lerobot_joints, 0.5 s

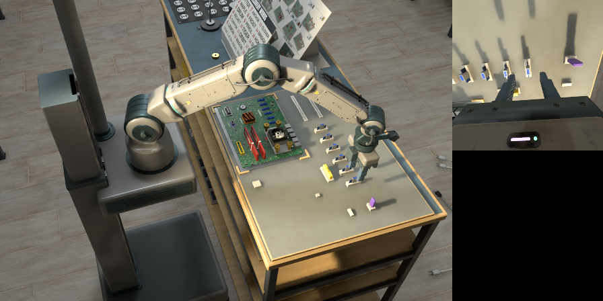R joints 17 55 -9 68 9 57 -26, 658 -246 78, 0 0 -100, -4 -100 0, 46. Torso joints 541. Base. Camera -25 -1017 1257, 20 63 -75, 95 -32 -1
{"j1.pos": 17.3, "j2.pos": 54.9, "j3.pos": -9.5, "j4.pos": 68.5, "j5.pos": 9.4, "j6.pos": 57.1, "j7.pos": -25.7, "grip.pos": 42, "t1.pos": 541.0, "forward.pos": 0.0, "left.pos": 0.0, "turn_left.pos": 0.0}

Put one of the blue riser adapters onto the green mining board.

{"j1.pos": 17.3, "j2.pos": 55.9, "j3.pos": -9.5, "j4.pos": 67.9, "j5.pos": 9.3, "j6.pos": 56.9, "j7.pos": -25.6, "grip.pos": 42, "t1.pos": 541.0, "forward.pos": 0.0, "left.pos": 0.0, "turn_left.pos": 0.0}
